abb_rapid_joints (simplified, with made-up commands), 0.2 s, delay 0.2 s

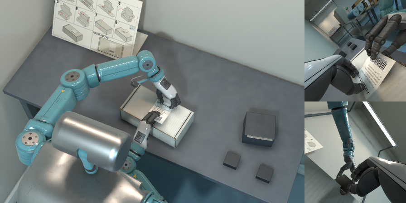R joints 24 7 -66 106 -89 -70 82, 492 8 915, 95 -6 -32, 32 -2 95, 18, tips 15 28 124, 21 61 126, 4 61 125. L joints 91 13 -77 60 104 -69 -52, 581 2 896, 0 0 -100, 4 100 0, 30, tips 16 -25 125, 21 -69 126, 4 -69 125. Torso joints 231. Base. Camera -263 -436 2454, 45 27 -85, 50 -87 -1
T_ROB_R: MoveAbsJ [24.3,6.9,-66.2,105.5,-89.4,-69.6,81.6], v10, fine, tool0;
T_ROB_R: g_MoveTo 18.3;
T_ROB_R: Set_thumb [14.7,27.9,124.1];
T_ROB_R: Set_index [21.3,61.4,125.7];
T_ROB_R: Set_middle [3.9,61.0,125.4];
T_ROB_L: MoveAbsJ [90.6,13.5,-77.1,60.3,104.0,-69.1,-51.5], v10, fine, tool0;
T_ROB_L: g_MoveTo 29.6;
T_ROB_L: Set_thumb [15.5,-24.5,124.8];
T_ROB_L: Set_index [20.9,-69.4,125.7];
T_ROB_L: Set_middle [4.2,-68.9,125.4];
Set_torso [231.2];
Set_base [0.0,0.0,0.0];

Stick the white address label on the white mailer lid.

T_ROB_R: MoveAbsJ [20.8,9.6,-68.1,112.6,-91.1,-71.1,78.2], v150, fine, tool0;
T_ROB_R: g_MoveTo 21.8;
T_ROB_R: Set_thumb [12.7,26.8,124.1];
T_ROB_R: Set_index [21.0,67.4,125.7];
T_ROB_R: Set_middle [3.9,67.5,125.4];
T_ROB_L: MoveAbsJ [89.9,13.2,-77.3,59.4,103.9,-68.9,-52.5], v30, fine, tool0;
T_ROB_L: g_MoveTo 30.1;
T_ROB_L: Set_thumb [14.1,-24.6,124.3];
T_ROB_L: Set_index [20.9,-69.0,126.1];
T_ROB_L: Set_middle [3.8,-69.6,126.1];
Set_base [0.1,0.1,0.0];
